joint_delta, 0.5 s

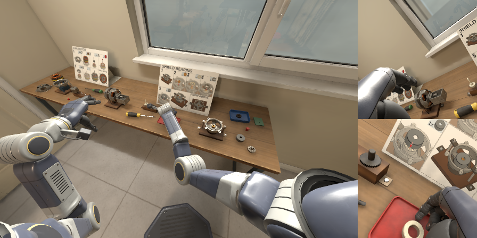R joints -36 52 33 43 -43 -56 48, 678 -3 20, 8 17 -98, 91 -42 0, 27, tips 15 17 124, 15 76 125, 6 43 74, -10 40 66, -21 39 59. L joints 46 27 -21 127 34 -82 -7, 497 283 285, 54 -5 -84, -83 8 -55, 96, tips 15 12 123, 21 -106 124, 4 -106 125, -13 -107 122, -28 -104 102. Torso joints 581. Base. Camera 112 -9 640, 66 -9 -74, -14 -99 0

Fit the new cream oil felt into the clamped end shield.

R500500500500500500500488t500508500i500491500m500500500r500500500l500500500 B500500500
